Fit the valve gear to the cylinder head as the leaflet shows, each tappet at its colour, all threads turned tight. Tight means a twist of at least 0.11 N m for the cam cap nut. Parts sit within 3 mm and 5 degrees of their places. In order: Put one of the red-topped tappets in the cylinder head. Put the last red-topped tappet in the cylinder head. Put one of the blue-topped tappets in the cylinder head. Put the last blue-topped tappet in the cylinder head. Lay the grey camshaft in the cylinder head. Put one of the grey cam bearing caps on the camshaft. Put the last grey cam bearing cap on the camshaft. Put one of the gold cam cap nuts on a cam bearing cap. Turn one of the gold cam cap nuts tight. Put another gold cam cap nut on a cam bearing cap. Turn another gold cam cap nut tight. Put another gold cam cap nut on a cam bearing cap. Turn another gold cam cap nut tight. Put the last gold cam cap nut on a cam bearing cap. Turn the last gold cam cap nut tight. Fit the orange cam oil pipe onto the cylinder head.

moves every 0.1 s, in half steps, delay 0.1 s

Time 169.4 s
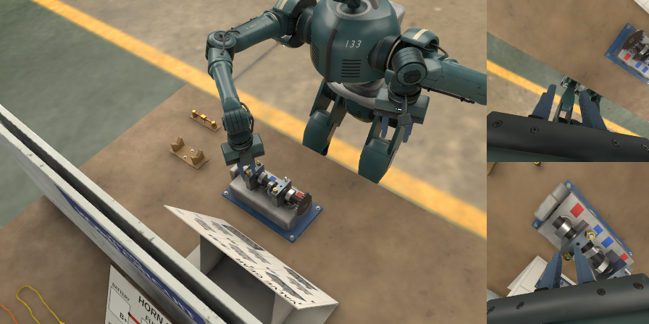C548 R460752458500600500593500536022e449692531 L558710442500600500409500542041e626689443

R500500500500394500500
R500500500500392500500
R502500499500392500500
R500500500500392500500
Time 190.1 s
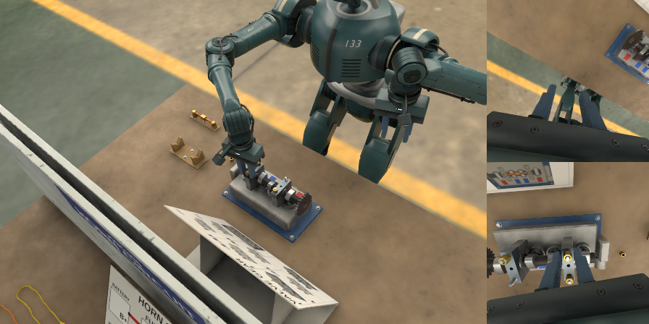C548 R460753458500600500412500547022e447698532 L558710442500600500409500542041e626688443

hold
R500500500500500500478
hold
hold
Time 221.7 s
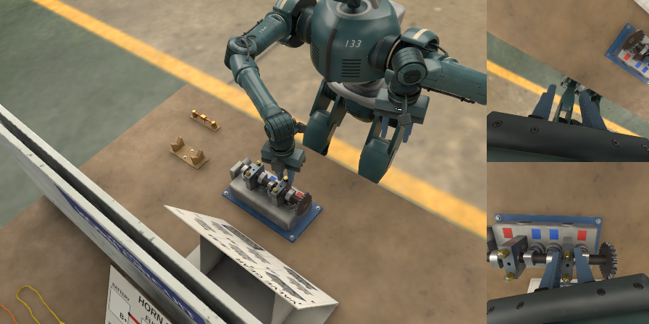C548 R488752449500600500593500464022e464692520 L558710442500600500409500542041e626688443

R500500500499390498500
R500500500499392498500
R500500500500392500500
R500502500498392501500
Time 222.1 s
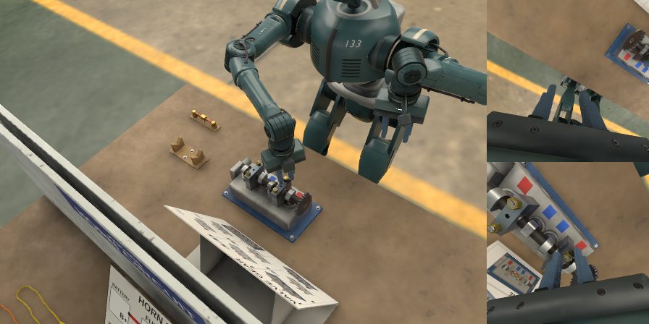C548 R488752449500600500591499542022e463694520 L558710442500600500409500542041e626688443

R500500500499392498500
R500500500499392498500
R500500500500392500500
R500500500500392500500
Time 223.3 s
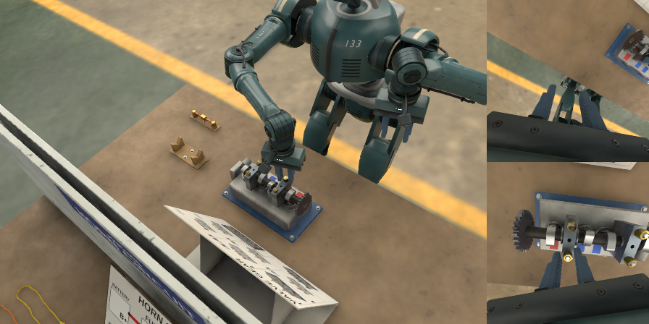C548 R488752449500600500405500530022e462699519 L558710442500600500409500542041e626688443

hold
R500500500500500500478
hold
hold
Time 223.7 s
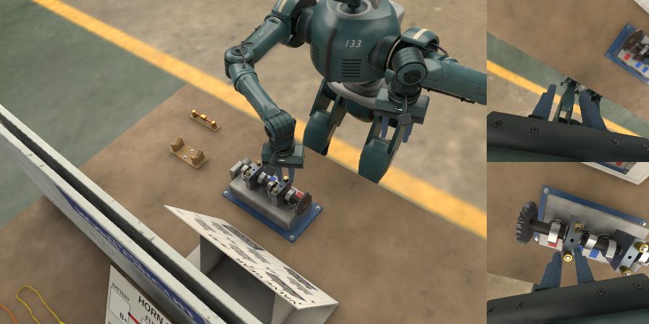C548 R488752449500600500402500520018e462699519 L558710442500600500409500542041e626688443

hold
hold
hold
R500500500500546500500e501488502
R500500500500590500500
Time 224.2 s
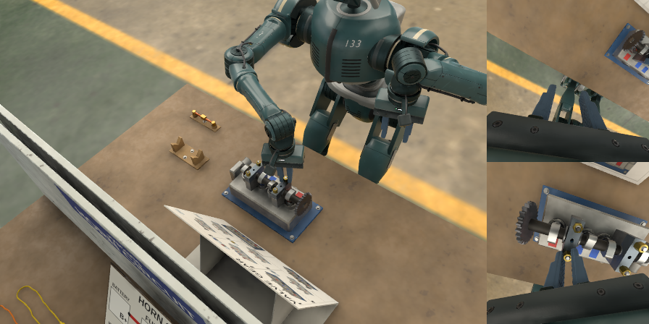C548 R488752449500600500402500520012e462699519 L558710442500600500409500542041e626688443

R500500500500606500500
R500500500502606499500
R500500500502608499500
R500500500500608500500
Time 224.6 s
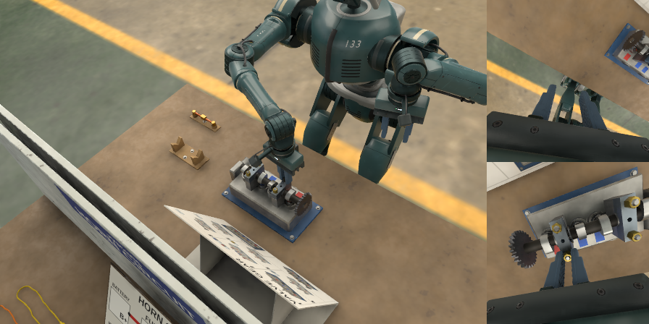C548 R488752449500600500440500580012e462697520 L558710442500600500409500542041e626689443

R500500500500608500500
R500500500501608502500
R500500500501610502500
R500500500500608500500
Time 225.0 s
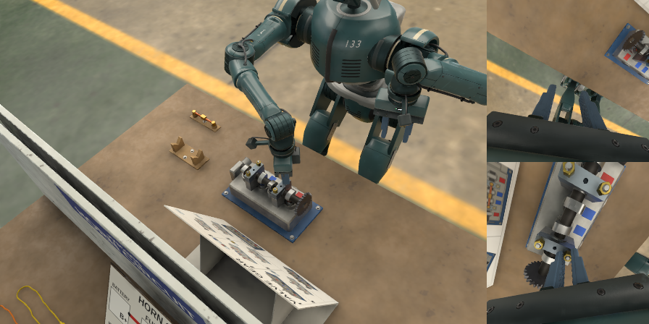C548 R488753449500600500516500599012e463696520 L558710442500600500409500542041e626689443

R500500500502608499500
R500500500502608499500
R500500500500608500500
R500500500501608502500
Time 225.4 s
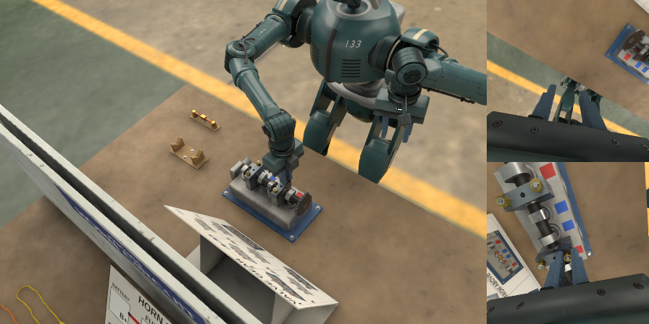C548 R488753449500600500582500557012e463694520 L558710442500600500409500542041e626689443

R500502500503608500500
R500502500502608499500
R501502502500608500500
R501502502500608500500e504484499
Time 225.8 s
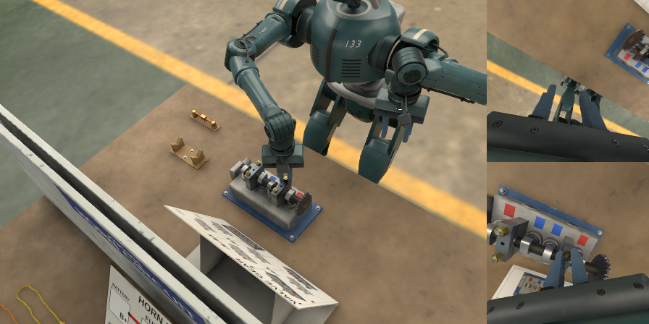C548 R488753449500600500598500480012e463693520 L558710442500600500409500542041e626689443

R501502502502608499500
R501502502502608499500
R501502502503608500500
R501502502503608500500
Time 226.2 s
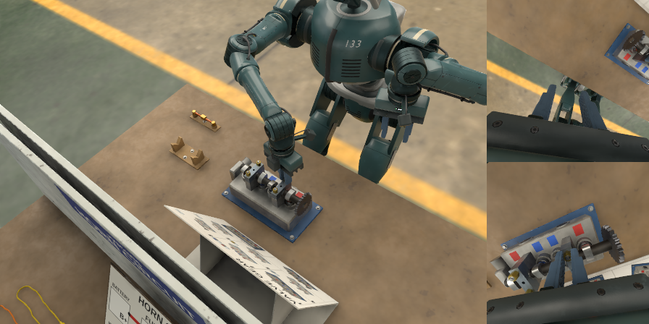C548 R488753449500600500553500415012e464690520 L558710442500600500409500542041e626689443

R501502502502608499500
R501502502502608499500
R501502502502608499500
R500502500502600499510
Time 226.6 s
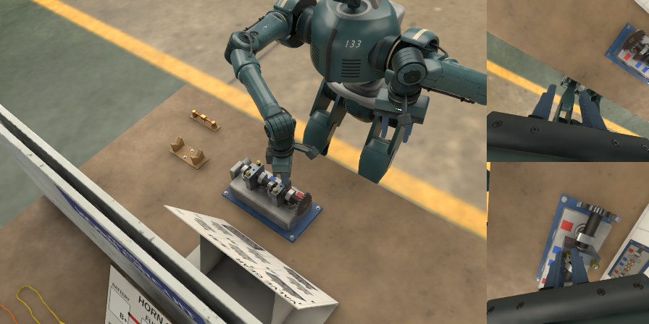C548 R488753449500600500475500403012e465687520 L558710442500600500409500542041e626689443

R502502499502564499500
R500500500
hold
R500498500500492500500
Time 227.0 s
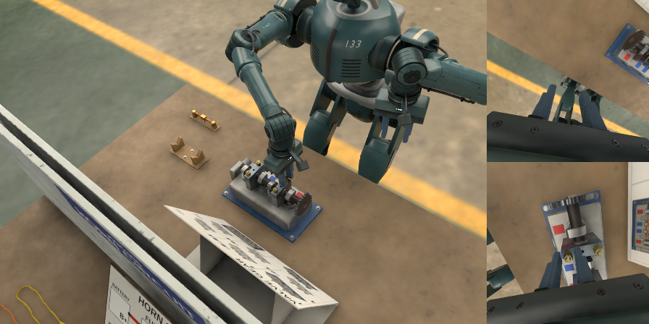C548 R488753449500600500433500426022e466686520 L558710442500600500409500542041e626689443

R499500498500458500500
R500500500500420500500
R500500500498402501500
R500500500498398501500
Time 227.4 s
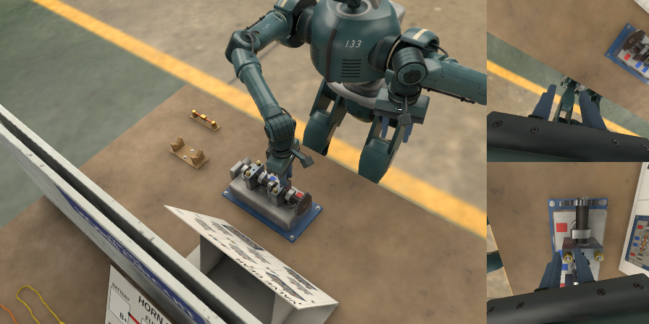C548 R488753449500600501459501409022e466687520 L558710442500600500409500542041e626689443

R500500500500398500500
R499500498500398500500
R500500500499398498500
R498500501499398498500
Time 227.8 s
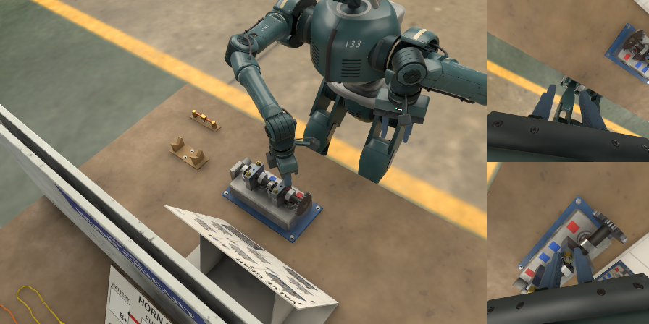C548 R488753449500600500532500405022e465690520 L558710442500600500409500542041e626689443

R500500500500396500500
R502500499498398501500
R502500499500398500500
R498500501500398500500
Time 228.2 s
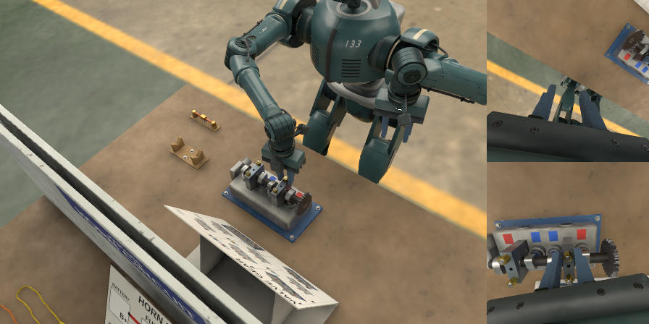C548 R488753449500600500589500455022e464692520 L558710442500600500409500542041e626689443

R500500500499396498500
R500500500499398498500e497502502
R500500500500400500500
R500500500498400501500
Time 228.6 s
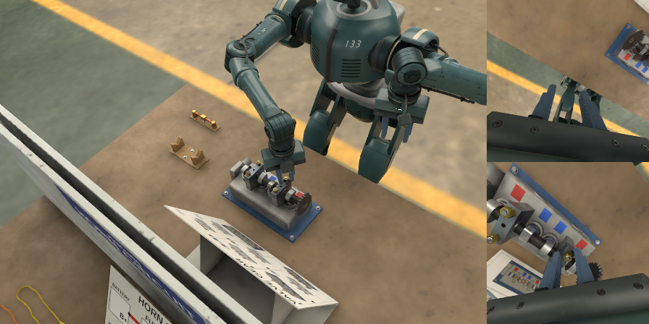C548 R488753449500600500596500529022e463694520 L558710442500600500409500542041e626689443

R500500500499398498500
R500500500500398500500
R500500500500398500500
R500500500500398500500
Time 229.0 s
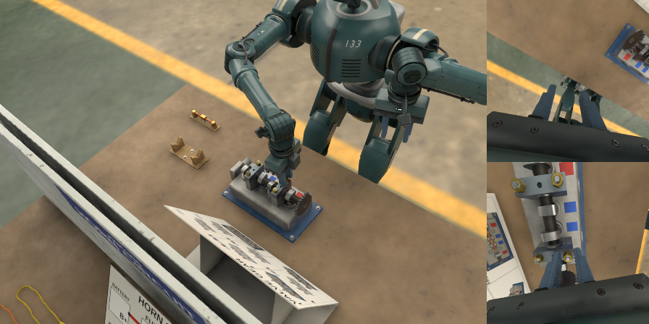C548 R488753449500600500550500587022e463695520 L558710442500600500409500542041e626689443

R500500500499396498500
R500500500499404498500
R500500500500442500500
R500500500500480500500
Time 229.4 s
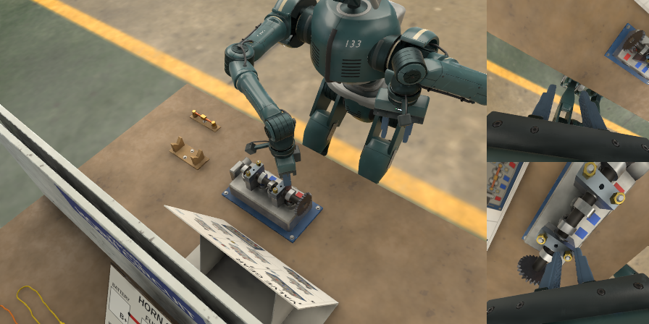C548 R488753449500600500478500597022e462697520 L558710442500600500409500542041e626689443

hold
R500500500500500500478
hold
hold
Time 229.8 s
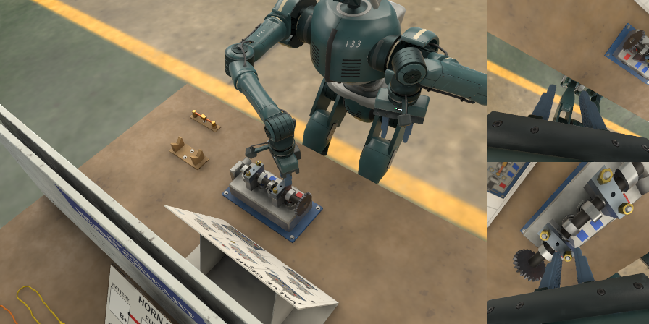C548 R488753449500600500469500595022e462697519 L558710442500600500409500542041e626689443

hold
hold
hold
R500500500500544500500
R500500500500586500500
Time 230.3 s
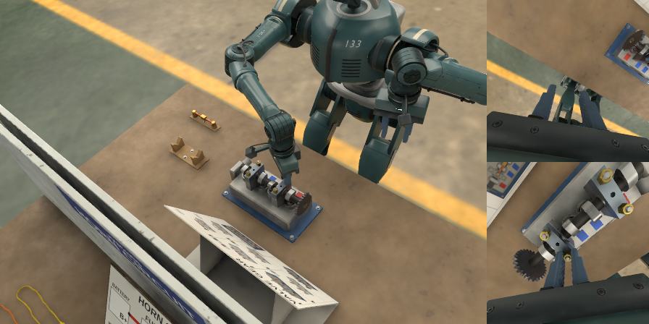C548 R488753449500600500469500595012e462697519 L558710442500600500409500542041e626689443

R500500500500602500500
R500500500501604502500
R500500500501604502500
R500500500500604500500e503486500
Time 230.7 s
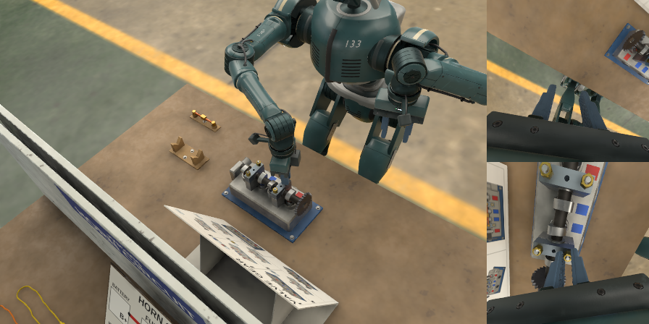C548 R488753449500600500537500593012e462696520 L558710442500600500409500542041e626689443

R500500500502604499500
R500500500502604499500
R500500500500604500500
R500500500501604502500
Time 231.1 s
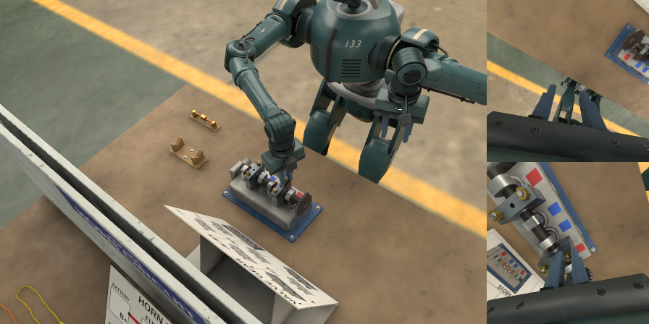C548 R488753449500600500592500540012e463694520 L558710442500600500409500542041e626689443

R501500502503604500500
R501500502502604499500
R501500502500604500500
R501502502502606499500
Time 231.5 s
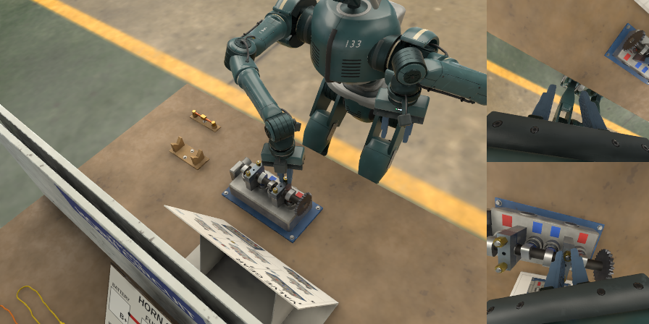C548 R488753449500600500593500465012e464692520 L558710441500600500409500542041e626689443

R501502502502606499500
R501502502502602499500
R501502502503602500500
R501502502503604500500
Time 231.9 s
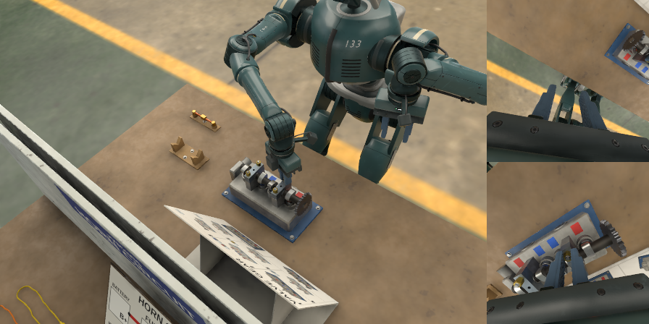C548 R488753449500600500541500409012e464690520 L558710442500600500409500542041e626689443

R501502502502606499500
R501502502500600500500e509482499
R503502500500576500500
R502502499502554499500
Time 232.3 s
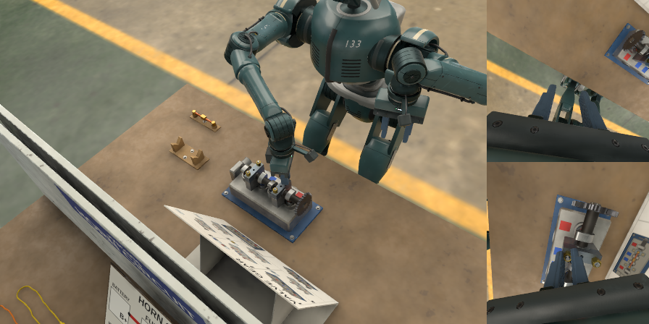C548 R488753449500600500467500406012e465687520 L558710442500600500409500542041e626689443

R502502499502544499500
R500502500500538500500
R500502500500522500500
hold
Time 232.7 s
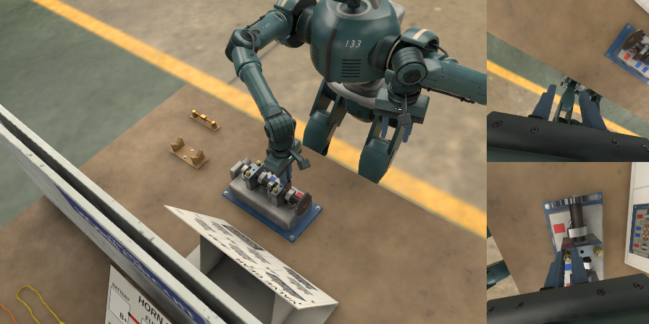C548 R488753449500600500436500423012e466686520 L558710442500600500409500542041e626689443

R502502499500502500500
hold
hold
R500502500502500499510
hold
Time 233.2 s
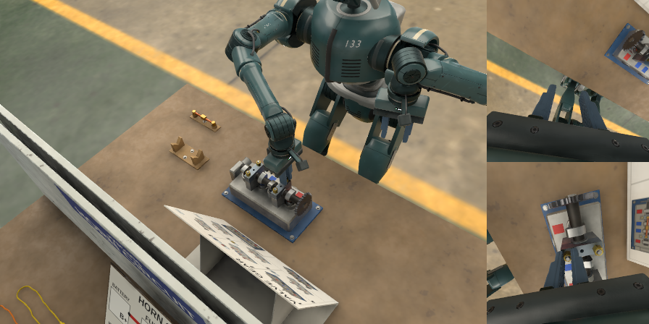C548 R488753449500600500433500425012e466686520 L558710442500600500409500542041e626689443

R500500500500500500500
hold
R500496500
R499484498
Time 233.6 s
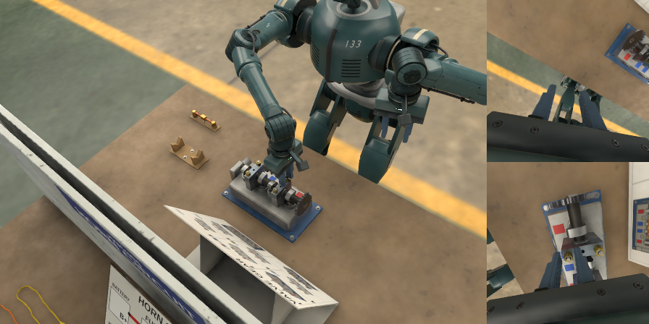C548 R488753449500600500433500425022e467686520 L558710442500600500409500542041e626689443

R497470502
R485458521
R470456540500500500510
R453468561
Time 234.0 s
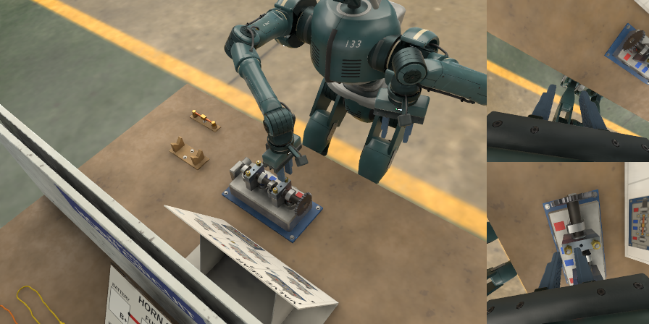C548 R487748451500600500433500425022e465682522 L558710441500600500409500542041e626689443

R445488577
R440500584
R437506583
R439512582
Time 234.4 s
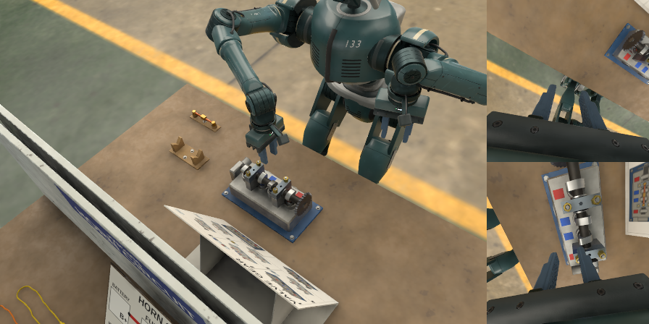C548 R475744466500600500433500425032e451676536 L558710442500600500409500542041e626689443

R440514584
R440514584
R439516582
R439518582501500502500
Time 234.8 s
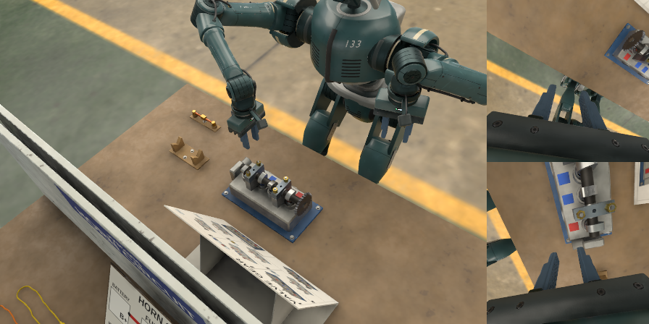C548 R462746484501600500433500426032e439675554 L558710442500600500409500542041e626689443

R440520584
R441520583
R439520582e479514590
R439520582e485518591
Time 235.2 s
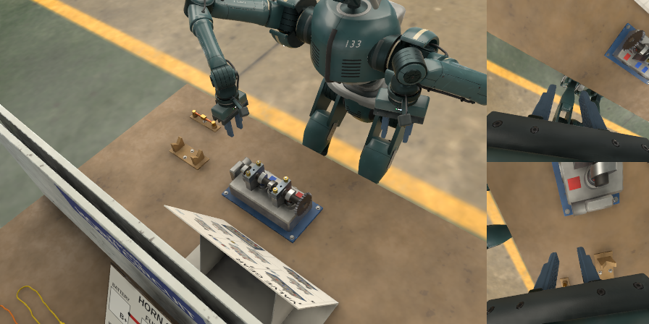C548 R449751502500600500433500426032e432678573 L558710442500600500409500542041e626689443

R440522581500500500500e491524589
R440522581e493534589
R440522581e496548592
R441526583e502552588
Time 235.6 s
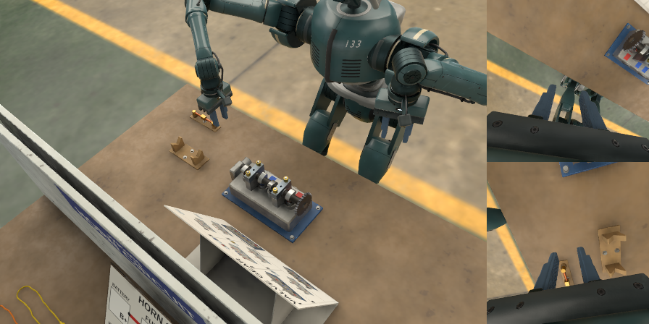C548 R436755520500600500433500426032e430684593 L558710441500600500409500542041e626689443

R440528581e507558581
R440530581
R442536577
R453542564
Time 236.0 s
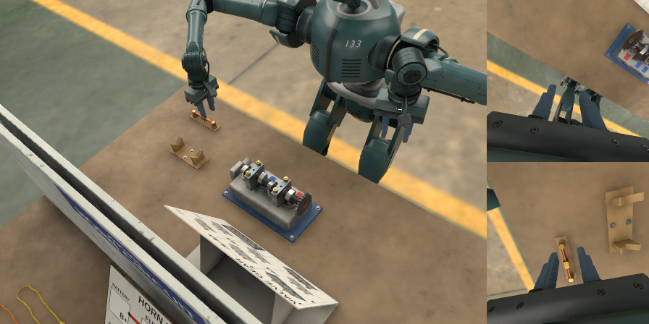C548 R423761538501600500433500426032e431696612 L558709442500600500409500542041e626689443

R464544549
R480538527
R494530509
R500516500
